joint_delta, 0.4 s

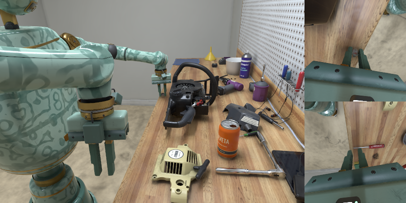R joints 122 48 -117 117 -115 102 -68, 422 -253 178, 3 -18 -98, 98 18 0, 17. L joints 35 75 -38 85 106 -95 -50, 414 544 21, 3 0 -100, -99 -13 -3, 19. Torso joints 383. Camera 606 -553 475, -21 89 -41, 98 20 -6

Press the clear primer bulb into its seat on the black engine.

R475475510460510535631500 L447565511696414650710497
